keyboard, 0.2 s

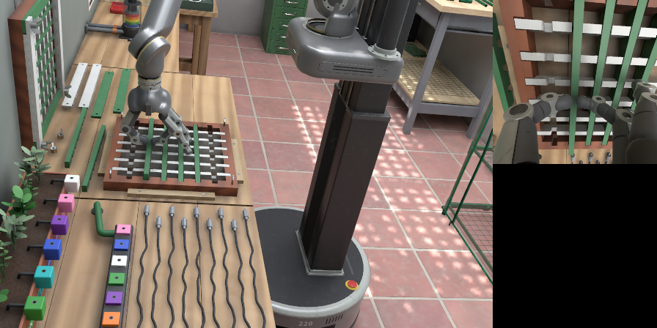R -165 774 1263, 4 100 1, 99 -4 10, 5, tips 0 -16 158, 30 106 170, 0 12 160, -30 106 171. Base. Camera 1600, 7 54 84, 99 -13 0

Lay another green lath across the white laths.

> f2 w2 x4
